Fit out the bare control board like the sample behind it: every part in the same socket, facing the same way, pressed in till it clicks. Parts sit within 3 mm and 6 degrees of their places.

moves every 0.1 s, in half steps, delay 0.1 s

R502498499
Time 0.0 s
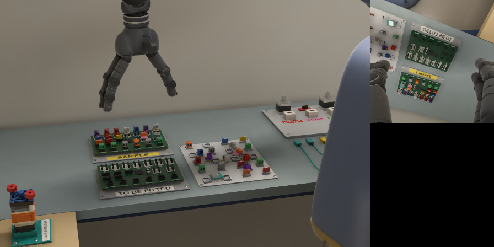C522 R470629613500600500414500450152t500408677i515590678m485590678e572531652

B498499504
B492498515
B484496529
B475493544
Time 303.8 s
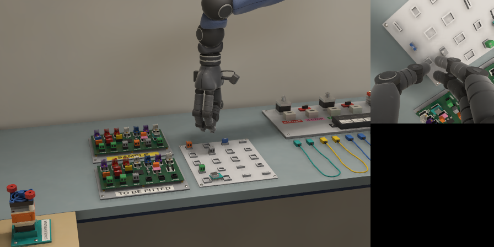C522 R518670667500600492457493410005t500485676i515513678m485513678e624558698

R534522519504496498500
R515518508
R505510502
hold
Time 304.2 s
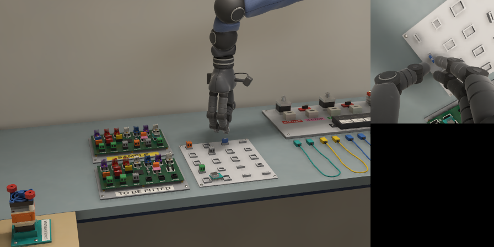C522 R524674671500600494459495409005t500485676i515513678m485513678e627560700

hold
hold
R503506496500502509500
R504516496498504519500
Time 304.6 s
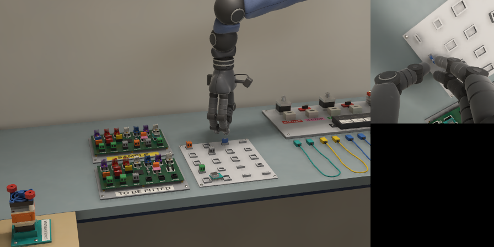C522 R524675671499600494459494409005t500485676i515513678m485513678e628561701

R506520499497504517500
R504518498499502512500
R500518496
R500516496
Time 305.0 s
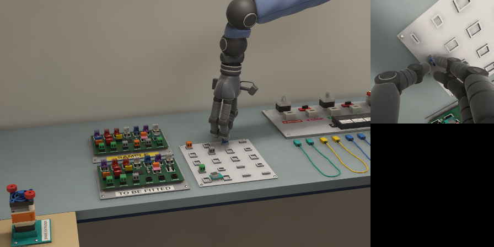C522 R525680671490599493458490410005t500485676i515513678m485513678e635566705

R501510497
R502504499
hold
hold
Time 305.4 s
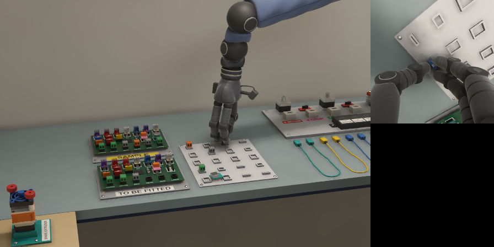C522 R525682671490599493458489410005t500485676i515513678m485513678e635567705

Rt500504500i500496500m500496500
hold
Rt500504500i500496500m500496500
Rt500504500i500496500m500496500
Rt500502499i500499499m500499499
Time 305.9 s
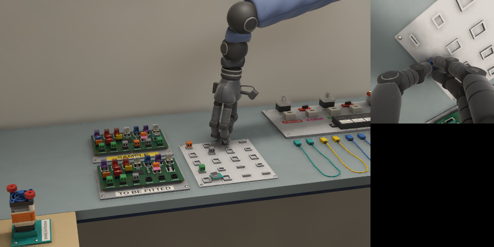C522 R525682671490599493458489410000t500489676i515510678m485509678e635567705

Rt500504498i500497498m500498499
Rt500506497i500495497m500497498
hold
Ri500494498m500497499
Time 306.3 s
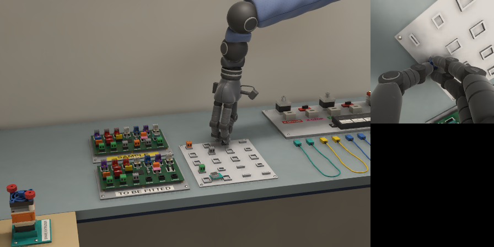C522 R525682671490599493458489410000t500491676i515510677m485506676e635567705

R501490497t500512494i500488495m500492496
R501480497t500522487i500480490m500484492
R498468496t500528482i500475487m500480489e503484496
R496460496t500527483e499480494
